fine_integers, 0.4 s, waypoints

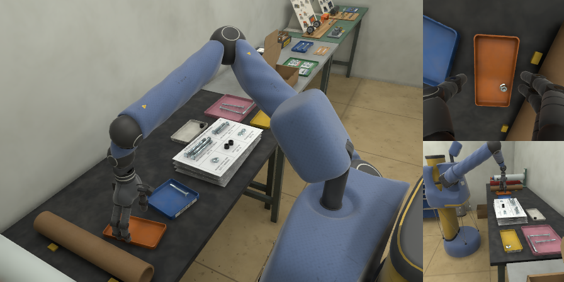R 621 102 57, 1 1 -100, -37 93 0, 111, tips 0 -68 177, 15 66 178, -15 66 178. Base. Camera -96 529 881, 55 -63 -55, -76 -65 -2
62071,10247,5666,-5903,30778,75,11143,0,-6774,17691,1517,6645,17791,-1517,6592,17810,0,0,0

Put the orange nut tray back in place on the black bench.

61877,8137,12273,-5911,30792,69,11173,0,-6785,17691,1517,6705,17779,-1517,6634,17806,7,2,1
